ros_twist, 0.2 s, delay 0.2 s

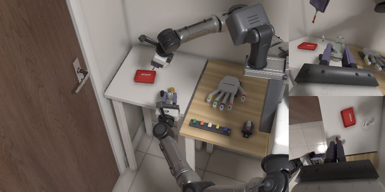R 569 -352 1000, 41 -13 -90, -5 -99 12, 6. L 492 -268 894, 7 -98 21, -100 -7 0, 31. Base. Camera 166 752 2131, 27 -61 -75, -95 -29 -11

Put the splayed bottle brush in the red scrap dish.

right_twist: {linear: {x: 0.106, y: -0.117, z: -0.098}, angular: {x: 0.00, y: -0.66, z: -0.26}}
right_gripper: {position: 0.000}
left_twist: {linear: {x: 0.000, y: 0.000, z: 0.000}, angular: {x: 0.00, y: 0.00, z: 0.00}}
left_gripper: {position: 0.000}
cmd_vel: {linear: {x: 0.000, y: 0.000}, angular: {z: 0.00}}
